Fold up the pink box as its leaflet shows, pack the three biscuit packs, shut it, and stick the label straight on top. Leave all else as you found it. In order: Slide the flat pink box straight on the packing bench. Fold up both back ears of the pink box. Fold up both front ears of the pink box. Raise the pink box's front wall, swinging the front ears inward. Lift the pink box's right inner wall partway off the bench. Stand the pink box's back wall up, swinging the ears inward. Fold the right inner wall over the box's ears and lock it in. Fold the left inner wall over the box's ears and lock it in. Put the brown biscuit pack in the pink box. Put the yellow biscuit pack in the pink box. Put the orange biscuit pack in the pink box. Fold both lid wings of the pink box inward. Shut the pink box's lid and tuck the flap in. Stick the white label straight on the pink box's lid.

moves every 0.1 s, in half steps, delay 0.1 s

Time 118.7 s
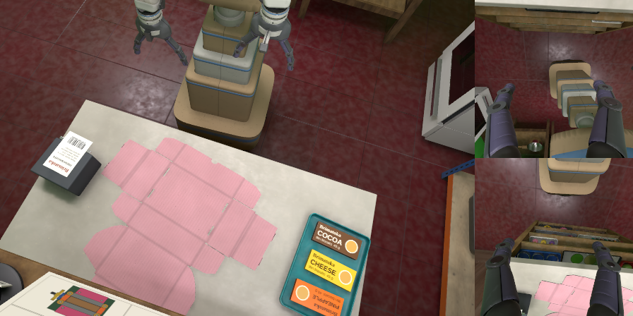C568 R455684402500600500597500475126t500426646i500574647e417599438 L528660382500600500403500525126t500575646i500426647e574582413

R501498503 L501498503
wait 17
Rt500501500i500499500 Lt500499500i500501500
R499494502t500512500i500488500 L499494502t500488500i500512500
R499492502e505492503 L499492502
Rt500510499i500490499 Lt500490500i500511500
R500496504t500507499i500490499 Lt500493500i500511500
Rt500506500i500489500 Lt500494500i500511500
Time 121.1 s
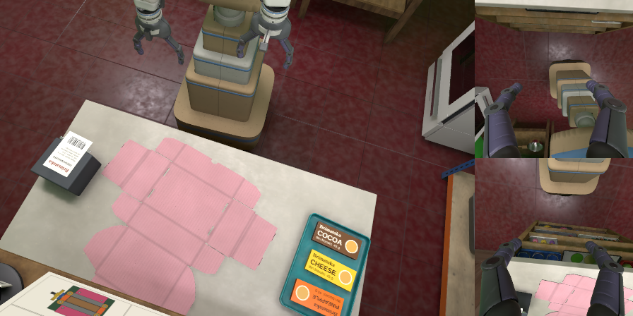C568 R455683402500600500597500475105t500439646i500560647e417598438 L528659382500600500403500525106t500562646i500439647e574581413

Rt500505500i500488500 Lt500495500i500511500
Rt500506500i500488498 Lt500494499i500511499
Rt500507500i500488494 Lt500493500i500511495
R501496503t500508500i500487488 L502496505t500492500i500512490
R500496504t500508499i500487486 L501494507t500492499i500513485
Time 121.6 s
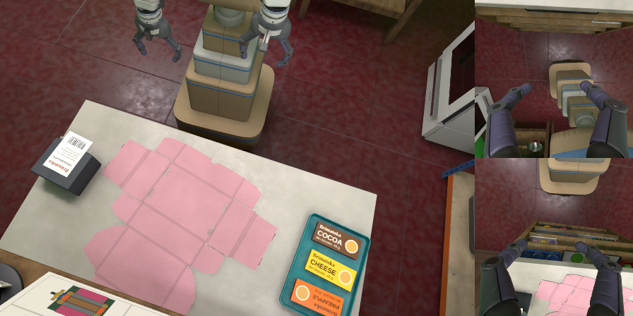C568 R455683402500600500597500475075t500449646i500541643e417598438 L528659382500600500403500525076t500551646i500458644e574581413

R500496504t500508496i500496493 Lt500492496i500510488
Rt500508492i500497495 Lt500492493i500503494
Rt500509490i500498498 Lt500492490i500501498
Rt500511491i500500499 Lt500489489i500501500
R501496503t500509498i500493497 L501496503t500490497i500508497
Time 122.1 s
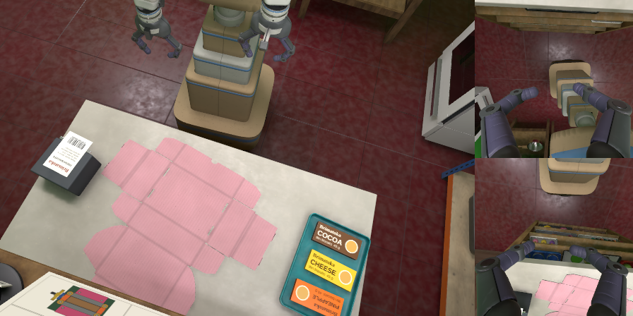C568 R455682402500600500597500475050t500464637i500531631e417598439 L528659382500600500403500525051t500537637i500469631e574581413

R501486503t500498501i500499499e497508492 L501486503t500502502i500501500e496496494
R501468503t500499497e491506487 L501470503t500502497e498484490
R499454502t500501494i500502501e492498485 L498454504t500500494e496472489
R498446504t500503498i500497500e498482490 L498446504t500496496i500500499e494468490
R500446504t500505500i500490497e504466497 L501444503t500495500i500508497e493468492
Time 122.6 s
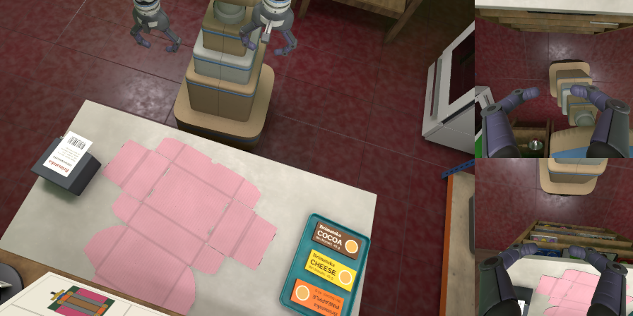C568 R455675402500600500597500475044t500468631i500529630e416597437 L528651382500600500403500525045t500532631i500471631e575577412

R501450503t500499500i500499500e506460501 L501450503t500499500i500499500e493470492
R501460503t500500498i500504501e505464498 L501460503t500500499e495474488
R501476503t500499498e504472497 L499476502e496482485
Ri500504501 Le497494488
hold
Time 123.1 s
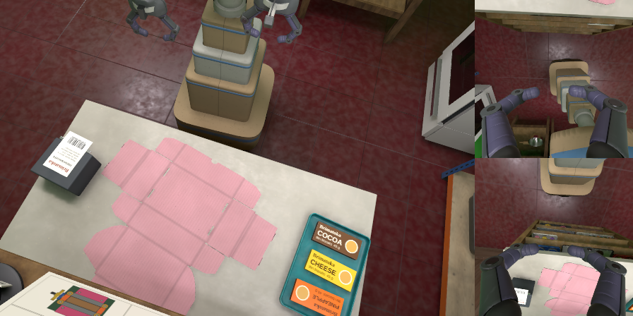C568 R455666402500600500597500475042t500470630i500529630e416588437 L528642382500600500403500525043t500530630i500471630e574570410

hold
hold
hold
B501501500
B505503498
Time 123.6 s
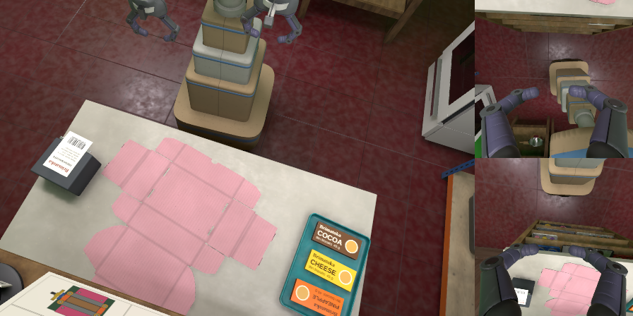C568 R455666402500600500597500475043t500470630i500530630e416588437 L528642382500600500403500525043t500530630i500470630e575570409

B510506496
B516510494
B522514493
B528517491
B532519489
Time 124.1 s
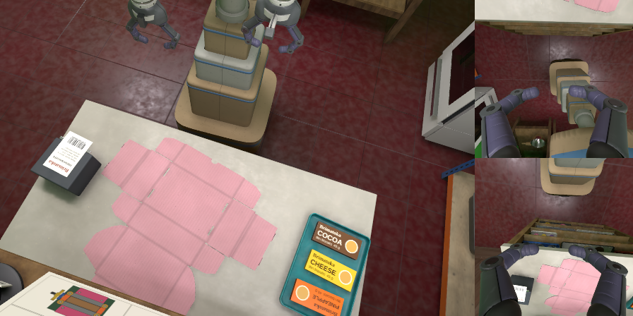C568 R456666394500600500596500474043t500470630i500530630e418588431 L528642373500600500404500527043t500530630i500470630e575570401

B536522488
B540524487
B542525486
B544526485
B545527485
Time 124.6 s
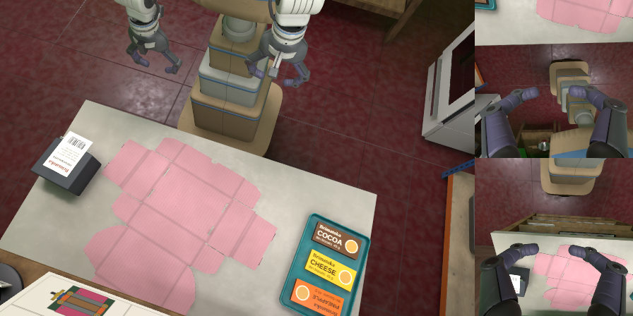C568 R458666374500600500595500469043t500470630i500530630e421588413 L529642349500600500405500531043t500530630i500470630e578570377

B546527485
B545527485
B544527485
B541525486
B538523488
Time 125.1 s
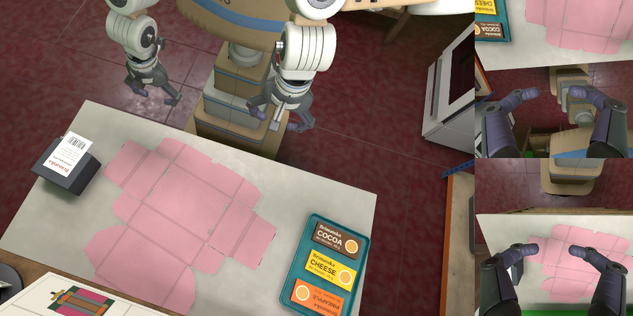C568 R460666351500600500593500464043t500470630i500530630e425588392 L529642322500600500407500536043t500530630i500470630e579570347

B533520489
B529517490
B524514492
B518511494
B513508496
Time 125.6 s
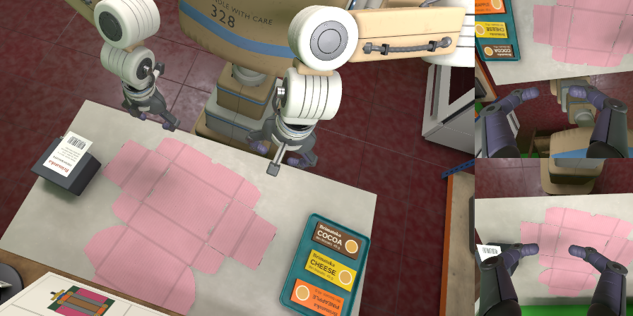C568 R460666335500600500592500461043t500470630i500530630e426588377 L528642304500600500408500540043t500530630i500470630e579570325

B507504498
hold
hold
hold
hold
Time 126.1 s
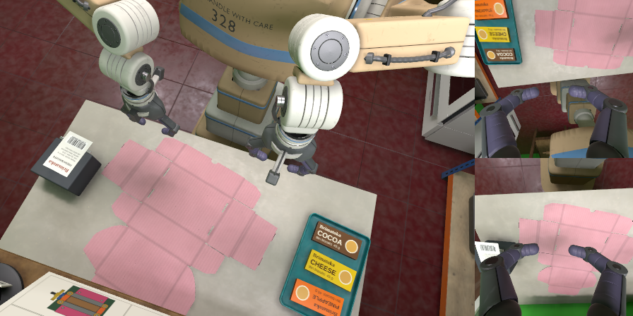C568 R460666333500600500592500460043t500470630i500530630e427588373 L528642302500600500408500540043t500530630i500470630e579570321

hold
hold
hold
R499498502 L501500503500496500500
R496506500496502494500 L496512498506476496500e479502503
R493514501494504490500e471512513 L493526492512454495500e464502505
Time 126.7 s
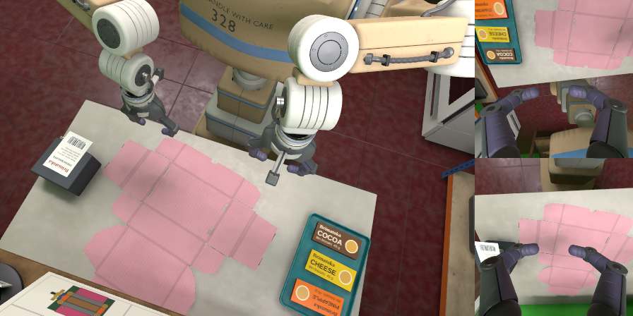C568 R460666333500600500592500460043t500470630i500530630e427588373 L528642302500600500408500539043t500530630i500470630e579570321

R489520499493504488500e465512516 L487532489512440493500e460504505
R489520499493504488500e467512517 L489532490512438493500e462512501
R489520499493504488500e465516516 L491532491514440494500e464518496
R489520499494504486500e464518518 L494532490514440494500e468528489
R488522497492504485500 L494532490514438494500e472536480
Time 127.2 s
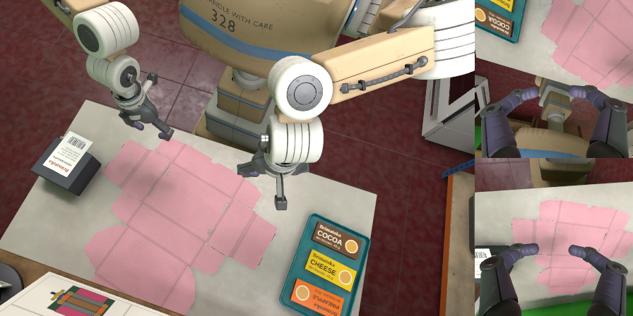C568 R457671332510599494590489457043t500470630i500530630e418591377 L525650299503599513400504492043t500530630i500470630e570572321

R487526496490504484500 L494534490512440493500
R486526497491504482500 L494534490512440493500
R487526498491506482500 L493532492514440494500e483540480
R488526497490506484500 L493532492514440494500e485540481
R488526497491504487500 L494532490512440493500e487544480
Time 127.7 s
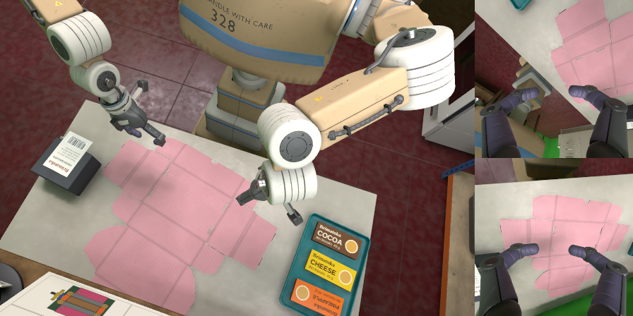C568 R454678330524596487585472455043t500470630i500530630e407599384 L523659296498596527420515442043t500530630i500470630e566581316

R489526495491504487500 L494534490512440493500e496542480
R489526495494504486500 L495534491515438492500e503540481
R489524495493504488500 L495534491515438492500e503544481
R489524495493504488500 L495534491514438494500e510544480
R491524496494504490500 L495534493512440493500e517544479
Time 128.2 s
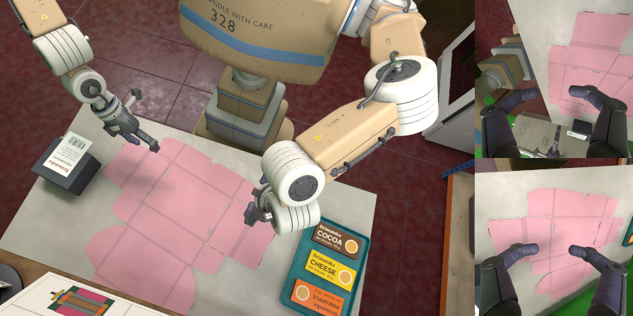C568 R451685328535591479579459454043t500470630i500530630e401607389 L521668293488593536463529412043t500530630i500470630e566591311

R494522495495502493500 L495532493512440493500e520542481
R494522495 L495532493514438494500e521546484
R495520493497500496500 L495532491514440494500e525538485
R496518494 L495534491514440494500e529538485
R495518496499502497500 L495534493512440493500
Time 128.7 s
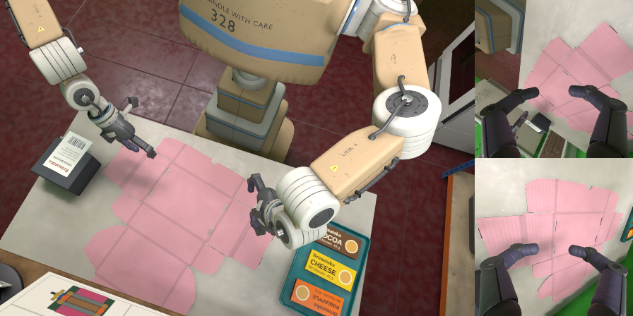C568 R449692326540588475576453455043t500470630i500530630e398613391 L518678290474589537516542410043t500530630i500470630e573602306

R496516494499502497500 L493538492512438493500
R496516494 L492542489514438494500
R498514495498500499500 L490550484514444494500
R497514496498500499500 L487558480512450495500
R495514496 L484560479509460495500
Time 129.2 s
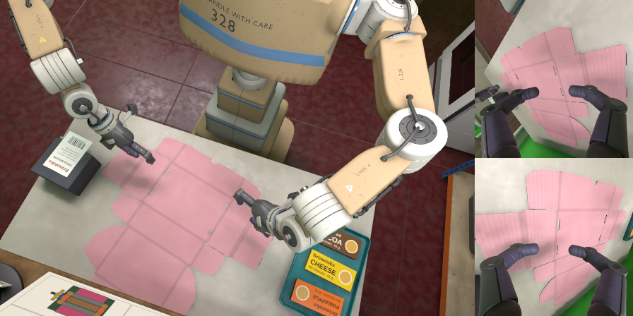C568 R448697324542587474574451455043t500470630i500530630e399617391 L515689286461587531561549437043t500530630i500470630e581614303

R495512496 L485550481504472497500
R499508497 L492530489501486498500
L498508499500496500500
L503498504
R501496503
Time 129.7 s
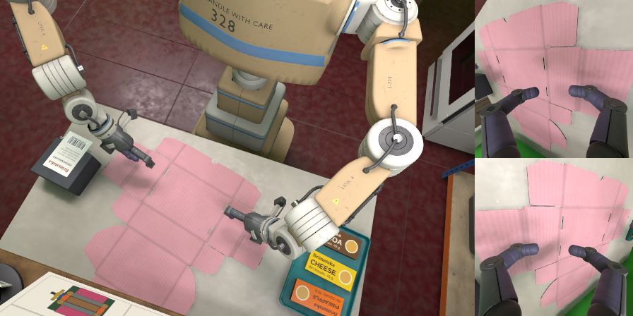C568 R447700322542587474574450455043t500470630i500530630e399619390 L512700282458587526574550454043t500530630i500470630e577622304

hold
hold
R500520504 L503520508
R501540507 L505540513
R501546507 L504546511
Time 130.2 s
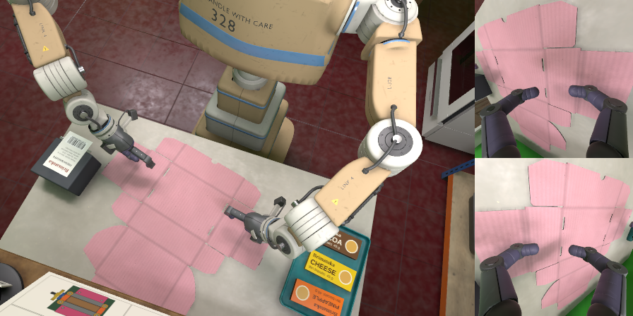C568 R447703323542587474574450454043t500470630i500530630e399619390 L513703282458587526574550454043t500530630i500470630e577623304

R502532505498500499500 L502532505
R501516503 L501516503
R500506504 L503506508500498500500
R505504509501496498500 L509506522502496501500
R507504517501492498500t500498501 L516506539502492501500t500502501
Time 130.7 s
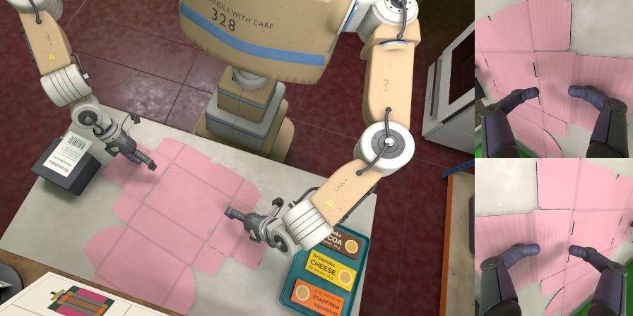C568 R446708324542587474574450455041t500472629i500530630e400624390 L513708283458587525574549455042t500529629i500470630e577627305

R511504523501490498500t500497502 L525506550502490501500
R512504526499490497500t500496502 L526504553504490502500t500503501
R510504525499490497500 L526504553504490502500t500504501
R509504527501492498500t500496502 L522504551503488504500
R507504526501492498500t500495502 L522504551504488502500t500504502
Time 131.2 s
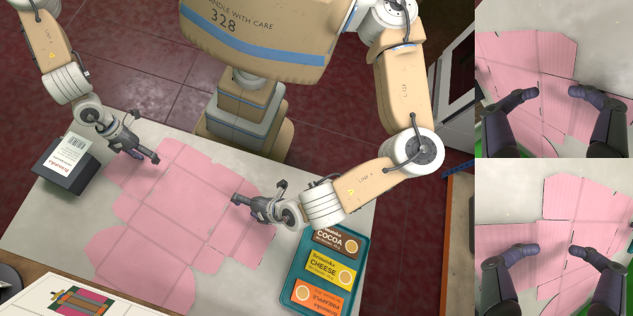C568 R448708328544587478578451462042t500471630i500530630e399623391 L518708294456587521578548460043t500529629i500470630e592630304

R508504524501492498500 L517500542503490504500t500502501
L513500529
R502502510t500496501 L505496512502498501500
R495482496502500501500e505486489 L498478495502500496500
R489462481505500504500e513466478 L491458478497500492500t500501500e469466490
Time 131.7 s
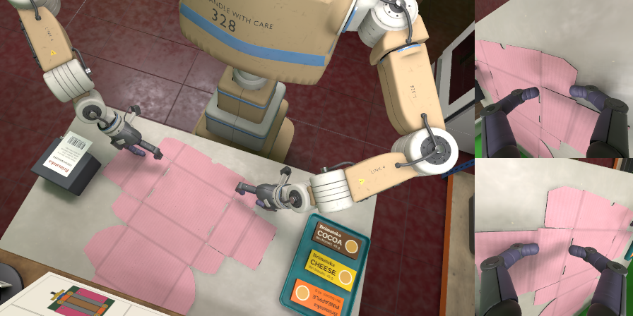C568 R449708331544587480580451466044t500469630i500530630e399623391 L521708300455587519580549465045t500532630i500470630e601633306

R479462456506500514500t500499500 L480460455494500486500t500499500e436454484
R473478438511500523500t500502499 L470480439489500477500
R470492421515500529500t500503499 L462492423486500469500
R467492413515502534500 L457494419485500466500
R470494425511502532500 L464494429486500469500e326460542
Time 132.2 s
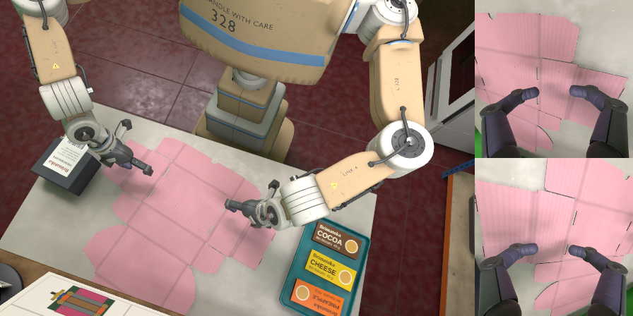C568 R442703316529595489587469462044t500469630i500530630e411615377 L514703285472595513587531462045t500531631i500470630e582623303

R476492439509500527500 L473494442486498473500e334480561
R487490463505500518500 L480486459487500485500e379500557
R499490484500500509500 L488486483
L500494500496500498500
hold
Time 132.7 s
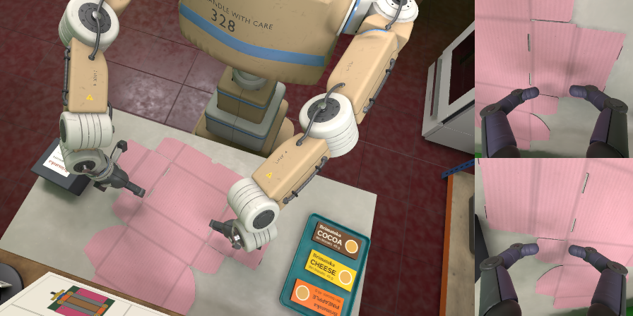C568 R438702304513599495591486460044t500469630i500530630e436615363 L508702273487599506591515461045t500531631i500470630e549618314

R502498505 L504498506
hold
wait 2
L505498507
R502496510 L508498511
hold
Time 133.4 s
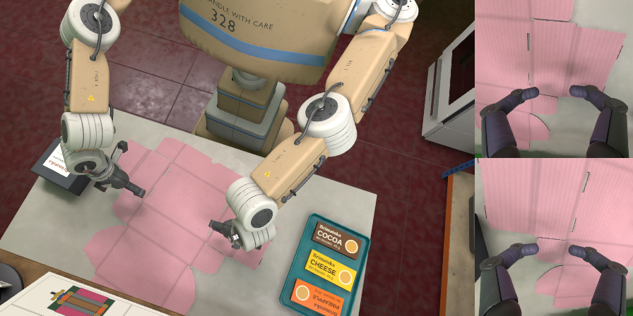C568 R438702304513599494591486461044t500469630i500530630e437616362 L508702273487599506591514461045t500531631i500470630e549618314

hold
hold
R507508530494506486500 L507504512508506515500
R517514553485512471500 L509510518516512530500
R518510560479516461500 L508510520519516538500
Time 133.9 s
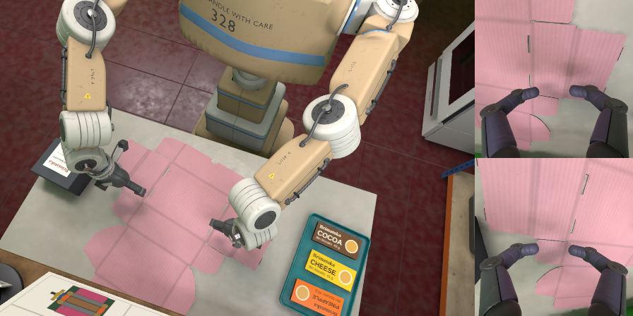C568 R438703306516598493590482459044t500469630i500530630e431615365 L509703274484598508590518460045t500531631i500470630e553618312

R519508556477516460500e379540597 L506510519519516538500
R517512548483512467500 L507516517516512532500
R513518533489508477500 L507522512512508521500
R507524517 L505524509507504512500
R503526508498502495500 L502522505
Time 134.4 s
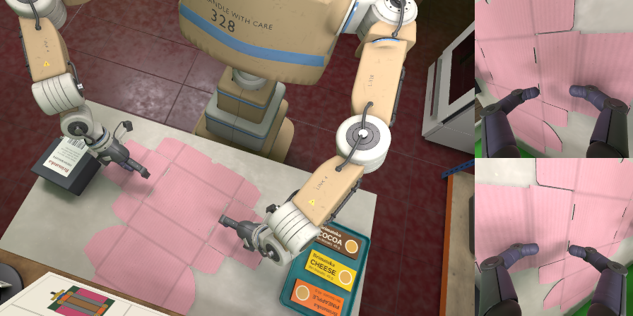C568 R443707317541588475575452455044t500469630i500530630e403623386 L509707277459588525575548455045t500531631i500470630e566625307

R503516504 L501516507
R504516502
L499514506t500501501
Rt500497502
Lt500502502
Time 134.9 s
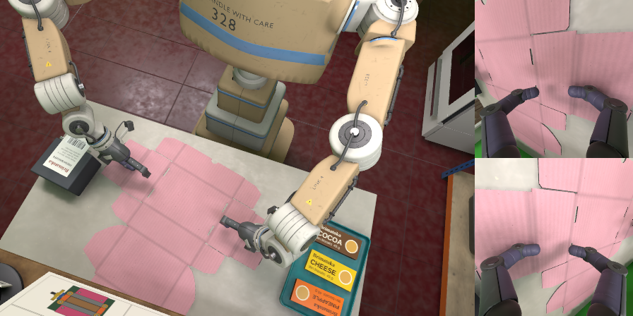C568 R443708318541588474575452454041t500472629i500530630e403625386 L510708277459588525575548454042t500529629i500470630e564627308

Rt500496502 L499514511t500503502
R507512508498496495500t500496503 L506514523505498504500
R509512513498492495500t500495503 L514514536505494504500t500504502
R512514517498490495500 L520514545505492504500
R513514520498490495500 L524512547506490505500t500505503
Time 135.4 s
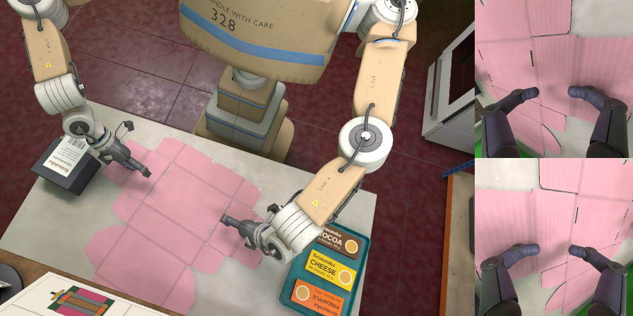C568 R443708318541588475576452456042t500471629i500530630e403625386 L510709279459588523576547455042t500528629i500470630e570626306

R511514519t500495503 L518512536
Rt500494503
R505514512 L505514512505498503500t500506503
hold
Rt500494502
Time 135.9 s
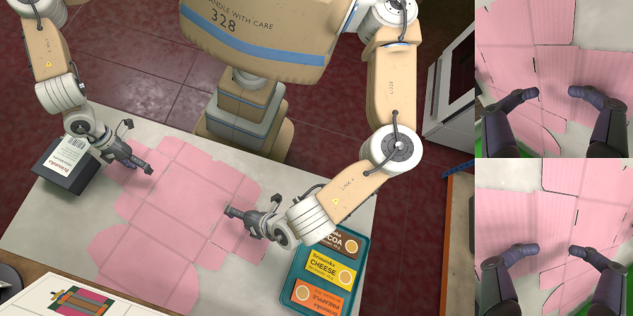C568 R444708320542588477578452460043t500471630i500530630e403624386 L513708284457588522577548457042t500529630i500470630e581628304

Lt500506502
R505520512 L506518510
R505524512t500494502 L507524512t500507502
R506524514501500494500 L512524521505494503500
R509524518501496494500t500493502 L516524535507492504500
R509524522501494494500 L522522542507490504500
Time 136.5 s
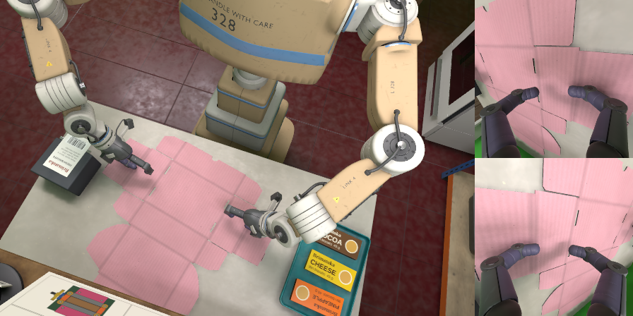C568 R444708320542588477579452461042t500471629i500530630e403624386 L513708285457588520577547458042t500529629i500470630e582628304

R511522523502494492500 L521522544507490504500
R509522522502496492500 L519522543509488504500
R509522522500496491500 L521522544509488504500
R509522522500494491500t500493503 L521522544509490504500
R509522522500494491500 L519522543509490504500
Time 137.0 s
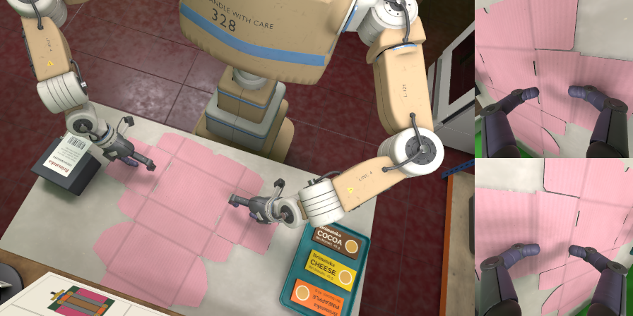C568 R445709323543588480581453466042t500471629i500530630e403624386 L516708292456588517580547463042t500529629i500470630e592631305

R509522522502494492500 L519522543509490504500t500506502
R509522522502496492500 L519522543506490505500
R508522520t500493503 L515522534506492505500t500506503
R506518516 L508518520
R504494511502502492500 L505494509507498504500t500506503
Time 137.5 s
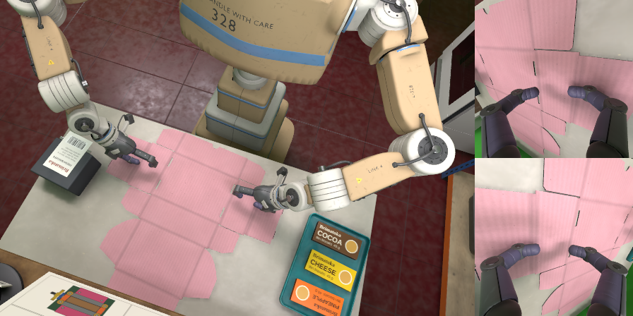C568 R446709324543588482583453470042t500471629i500530630e402624386 L519709298455588514582547467042t500529629i500470630e600633306

R499468502504502497500 L499468497504500500500
R488456474505506509500 L484458459498502490500
R479462452510508520500t500502499 L472462426493506479500t500498499
R475480441513508529500t500504498 L466480419490506471500
R477492438514504531500 L466490428487504467500t500497498
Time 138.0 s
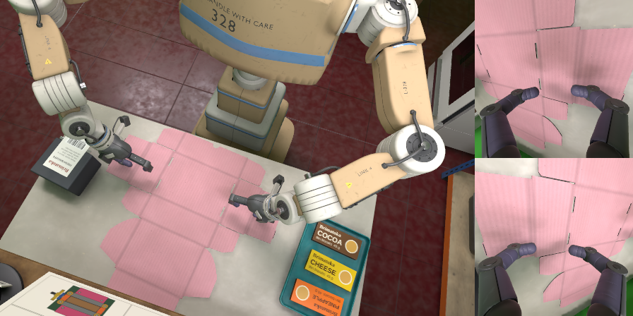C568 R443702318534593486586463464047t500466631i500530630e406618381 L516702288465593515585538464046t500533631i500470630e590627304

R482500442514502531500t500502499 L471498441485502466500t500498499
R486500451513502529500 L474500454485500471500e335478560
R493496470506500521500 L481494471486500482500e386492551
L490488484
hold
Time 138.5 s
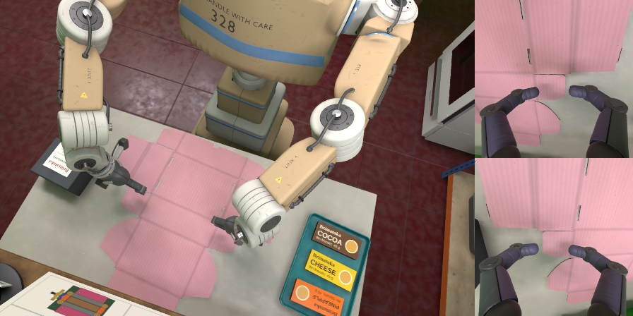C568 R438702306513599495591486461044t500469630i500530630e434616363 L510702275487599507591515460044t500530630i500470630e553619312

hold
hold
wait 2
R502500505
hold
hold
